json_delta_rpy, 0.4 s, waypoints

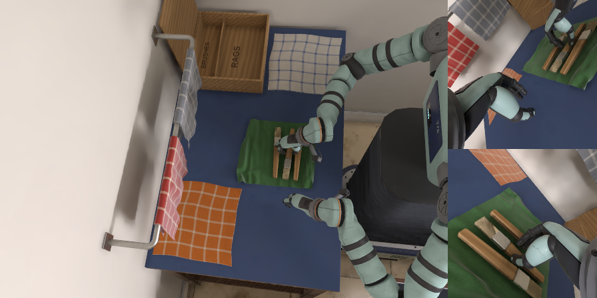R 469 -6 27, -7 0 -100, 99 -7 -7, 20, tips 13 24 104, 18 56 105, 3 58 105. L 432 197 82, 8 -4 -100, -94 34 -9, 30, tips 13 -18 104, 18 -61 105, 3 -61 105. Base. Camera 506 538 1364, 13 -37 -92, -99 -12 -9

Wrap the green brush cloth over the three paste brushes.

{"right": {"position": {"x": -0.1, "y": 0.1, "z": -10.5}, "grip": 0.32, "thumb": {"thumb_x": -0.5, "thumb_y": -4.0, "thumb_z": 0.4}, "index": {"index_x": 0.0, "index_y": 2.4, "index_z": 0.1}, "middle": {"middle_x": 0.0, "middle_y": 0.7, "middle_z": 0.0}}, "left": {"position": {"x": 0.0, "y": 0.1, "z": 0.0}, "thumb": {"thumb_x": 0.1, "thumb_y": 0.2, "thumb_z": 0.0}, "index": {"index_x": 0.0, "index_y": -0.1, "index_z": 0.0}, "middle": {"middle_x": 0.0, "middle_y": -0.1, "middle_z": 0.0}}}
